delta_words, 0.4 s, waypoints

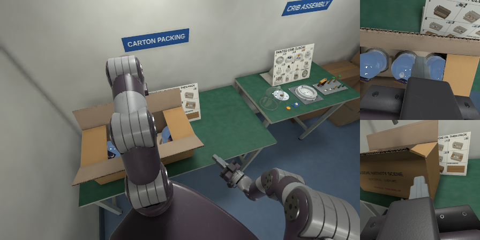R 183 779 357, -65 7 76, 76 1 65, 0. L -218 642 644, -7 95 30, 97 0 23, 0. Base. Head 35 52. Camera 1057, 0 79 61, 100 0 0

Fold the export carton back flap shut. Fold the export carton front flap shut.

R left 44 up 1 away 5 L left 63 up 2 away 70 tipaway 2 ccw 5 tipleft 1 open 1 B500500500 E499500
